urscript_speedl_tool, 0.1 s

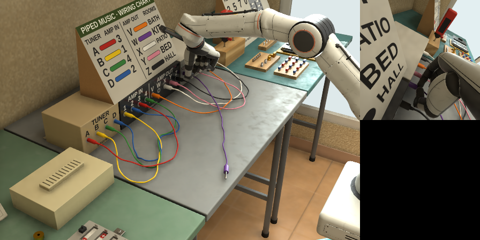R 50 754 1552, -16 98 10, 53 0 85, 0, tips 23 55 155, 27 75 157, 10 64 90, -14 59 81, -31 59 73. Base. Camera 800, 0 52 85, 100 0 0

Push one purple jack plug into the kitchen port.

speedl(in_tool([-0.014, 0.000, 0.004, 0.00, 0.00, 0.00]), a=5)
rq_move(255)
set_thumb([-0.001, -0.015, 0.005])
set_index([-0.001, 0.015, 0.005])
set_middle([0.000, 0.000, 0.000])
set_ring([0.000, 0.000, 0.000])
set_little([0.000, 0.000, 0.000])
set_base([0.005, 0.000, 0.01])
